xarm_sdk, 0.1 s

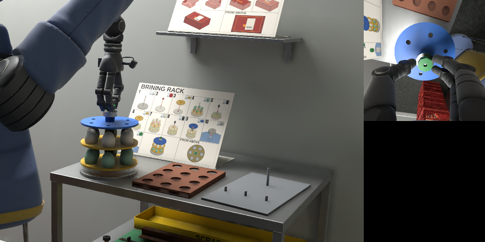R 548 229 1040, -2 0 -100, -78 -62 1, 38, tips 0 -31 176, 15 29 178, -15 30 178. Base. Camera -305 -1405 1358, 56 80 -20, 82 -57 4
arm.set_servo_cartesian([548.5, 229.3, 1040.4, 179.2, 0.7, -51.4])
arm.set_gripper_position(211)
arm.move_thumb(0.0, -30.8, 176.3)
arm.move_index(15.2, 29.2, 177.8)
arm.move_middle(-15.2, 29.6, 178.3)
base.move(0.0, 0.0, 0.0)

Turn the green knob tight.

arm.set_servo_cartesian([547.4, 230.7, 1041.6, 179.8, 0.4, -25.4])
arm.set_gripper_position(209)
arm.move_thumb(0.0, -30.9, 176.2)
arm.move_index(15.2, 29.0, 177.7)
arm.move_middle(-15.2, 29.7, 178.2)
base.move(0.0, -0.1, 0.0)
